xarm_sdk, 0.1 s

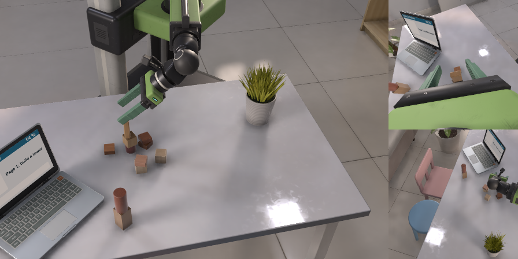R 194 -557 673, -59 -47 -66, -62 78 0, 71. Camera 931 -1381 1622, -37 63 -68, 85 53 3
arm.set_servo_cartesian([194.1, -557.0, 672.9, 179.9, -48.8, -141.6])
arm.set_gripper_position(549)

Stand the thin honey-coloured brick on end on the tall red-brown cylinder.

arm.set_servo_cartesian([193.8, -557.2, 642.9, 179.9, -48.3, -141.6])
